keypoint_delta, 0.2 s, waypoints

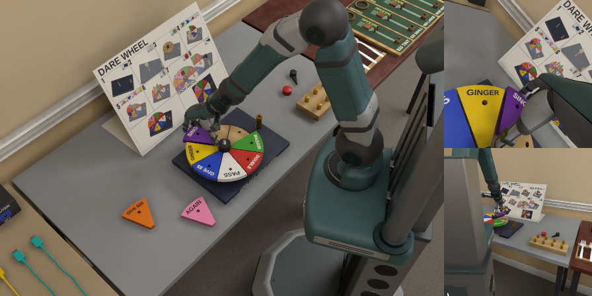R -71 1152 960, 6 100 -6, -86 8 50, 67, tips 15 -9 124, 15 101 125, 7 45 63. Base. Camera 1224, 0 78 62, 100 1 0

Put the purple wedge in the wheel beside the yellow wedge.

R489495506524489489518507492t500497499i500504499m500500506 B500500500
